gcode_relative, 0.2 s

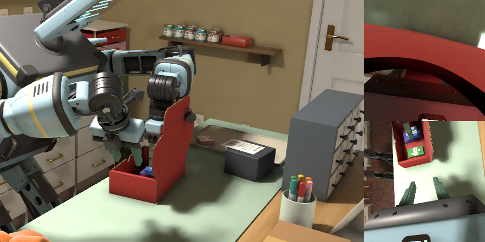R 599 -216 163, -9 52 -85, 98 19 1, 44. L 522 36 62, 0 0 -100, 19 -98 0, 69. Base. Camera 1267 -1124 622, -48 82 -31, 85 52 6

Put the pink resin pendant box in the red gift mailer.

T2 G91 G1 X-11.9 Y32.1 Z26.0 A0.0 B0.0 C1.2 S68.8
